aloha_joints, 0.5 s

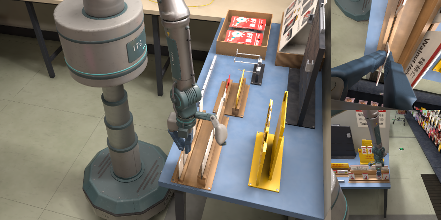R joints 30 71 98 0 10 53, 473 -251 85, 0 0 -100, 99 14 0, 2. Torso joints 437. Base. Camera 807 -1028 1044, -34 65 -67, 90 43 -4
[0.516, 1.243, 1.713, -0.003, 0.181, 0.918, 0.02, 0.437, 0.000, 0.000, 0.000]

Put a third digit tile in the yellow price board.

[0.507, 1.026, 1.837, 0.005, 0.273, 0.921, 0.00, 0.437, 0.000, 0.000, 0.000]
